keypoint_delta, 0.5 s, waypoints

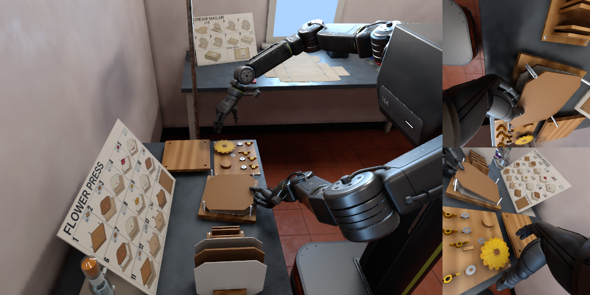R 21 629 957, 0 100 0, -74 0 -67, 81, tips 12 -11 103, 20 89 104, 5 90 105, -8 34 55, -18 33 50. L 98 683 651, -76 13 63, -15 -99 3, 4, tips 12 -30 104, 20 -47 105, 4 -47 105, -8 -36 47, -18 -35 43. Base. Camera 736, 0 61 79, 100 0 0

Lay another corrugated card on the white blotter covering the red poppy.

R500500500t500500500m500500500r500500499l500500500 L500500500499495500501504500t500503500i500498500m499497500r500501501l500500500 B500500500
